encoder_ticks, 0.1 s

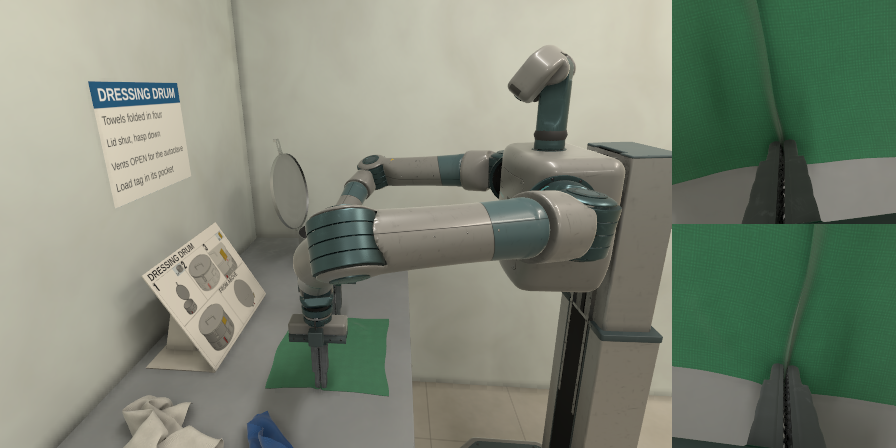R joints 87 30 -111 104 -99 69 -15, 566 -130 13, 1 0 -100, 100 3 1, 3. L joints 98 30 -127 107 -94 57 -13, 560 168 13, 1 0 -100, -100 -2 -1, 3. Torso joints 712. Base. Camera 384 977 667, 14 -94 -31, -99 -14 -4
3040,2387,789,3233,924,2837,1877,3,3160,2388,607,3261,984,2694,1899,3,712,0,0,2048

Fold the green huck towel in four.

3054,2389,797,3229,945,2848,1864,5,3175,2392,615,3258,1008,2706,1880,4,711,0,0,2048
